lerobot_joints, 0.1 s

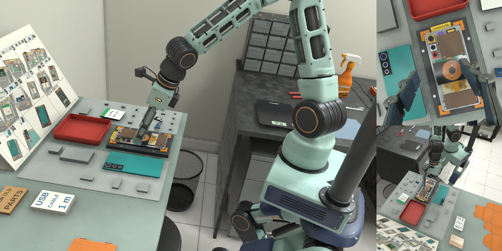R joints 32 26 62 120 -46 34 39, 492 175 885, 32 13 -94, 35 -93 -1, 76. Torso joints 254. Base. Camera 51 847 1444, 33 -77 -55, -88 -46 11
{"j1.pos": 31.7, "j2.pos": 26.3, "j3.pos": 62.1, "j4.pos": 120.0, "j5.pos": -46.2, "j6.pos": 33.7, "j7.pos": 39.1, "grip.pos": 55, "t1.pos": 253.7, "forward.pos": 0.0, "left.pos": 0.0, "turn_left.pos": 0.0}

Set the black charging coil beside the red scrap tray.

{"j1.pos": 33.3, "j2.pos": 27.1, "j3.pos": 61.0, "j4.pos": 120.2, "j5.pos": -46.9, "j6.pos": 32.7, "j7.pos": 37.2, "grip.pos": 55, "t1.pos": 253.7, "forward.pos": -0.2, "left.pos": 0.0, "turn_left.pos": 0.0}
